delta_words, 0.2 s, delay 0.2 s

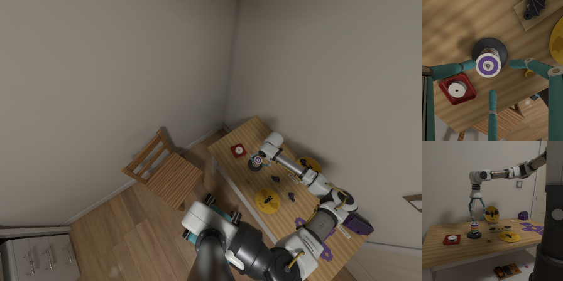R 324 1075 377, 0 100 0, -48 0 -87, 67, tips 0 -40 199, 34 20 200, -34 20 199. Base. Camera 1214, 0 90 44, 100 0 0

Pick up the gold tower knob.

R left 34 down 23 near 83 ccw 20 open 1t500500500i500500500m500500500 B500500500
